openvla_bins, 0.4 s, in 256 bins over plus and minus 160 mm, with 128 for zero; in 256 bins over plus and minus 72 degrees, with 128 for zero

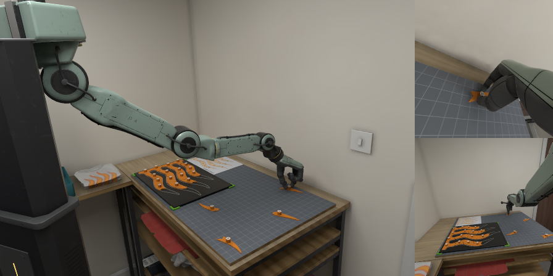R 358 206 1275, 10 95 30, 96 -17 24, 3, tips 20 40 148, 21 71 150, 8 53 87, -13 49 78. Base. Camera 628, -7 -95 -29

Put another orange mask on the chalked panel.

123 107 123 128 128 128 0 128 129 128 129 127 128 128 128 124 128 128 126 128 128 128
